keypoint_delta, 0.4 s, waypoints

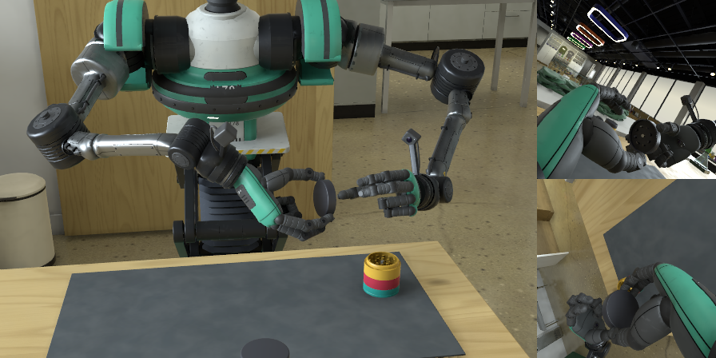R 78 421 985, 94 9 33, 13 82 -56, 53, tips 15 12 124, 24 79 125, 6 79 125, -9 40 59, -21 41 53. L 137 417 1009, -94 2 -33, -28 49 83, 68, tips 15 -5 124, 24 -88 126, 6 -88 126, -10 -42 57, -22 -41 52. Camera 590, 0 36 93, 100 1 0

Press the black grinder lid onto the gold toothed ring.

R522482502497576498484533492t501523497i498490499m500487497r499501498l500500498 L583474528513559521500545485t500508500i500491500m500490500r500503508l501502507
